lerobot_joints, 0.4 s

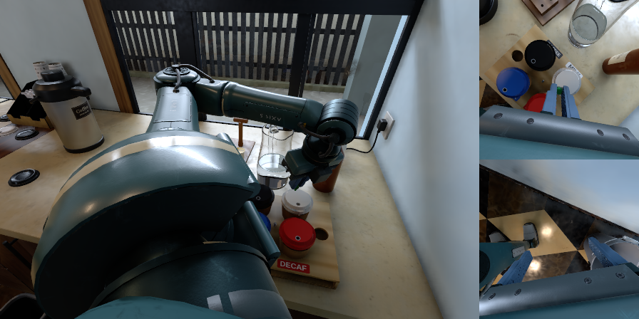R joints 3 37 -87 50 -160 14 -113, 91 -360 488, 0 -1 -100, 2 -100 1, 110. L joints 106 85 -108 128 -105 101 133, 330 418 1047, 0 34 -94, 100 1 1, 11. Torso joints 475. Base. Head 70 36. Camera 59 82 1418, 28 76 -59, 94 -34 0
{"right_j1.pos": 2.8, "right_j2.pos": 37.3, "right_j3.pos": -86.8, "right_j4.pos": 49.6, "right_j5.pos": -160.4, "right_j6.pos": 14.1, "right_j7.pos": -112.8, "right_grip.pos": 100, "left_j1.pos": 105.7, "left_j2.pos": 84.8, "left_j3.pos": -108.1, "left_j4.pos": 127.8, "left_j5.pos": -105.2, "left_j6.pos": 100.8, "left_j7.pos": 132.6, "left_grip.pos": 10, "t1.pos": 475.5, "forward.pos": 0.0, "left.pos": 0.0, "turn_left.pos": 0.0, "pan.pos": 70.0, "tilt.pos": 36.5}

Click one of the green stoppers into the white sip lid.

{"right_j1.pos": 2.8, "right_j2.pos": 37.3, "right_j3.pos": -86.8, "right_j4.pos": 49.6, "right_j5.pos": -160.4, "right_j6.pos": 14.1, "right_j7.pos": -112.8, "right_grip.pos": 100, "left_j1.pos": 103.2, "left_j2.pos": 78.6, "left_j3.pos": -108.3, "left_j4.pos": 127.4, "left_j5.pos": -104.4, "left_j6.pos": 99.0, "left_j7.pos": 138.9, "left_grip.pos": 7, "t1.pos": 475.5, "forward.pos": 0.1, "left.pos": 0.0, "turn_left.pos": 0.0, "pan.pos": 70.0, "tilt.pos": 36.5}
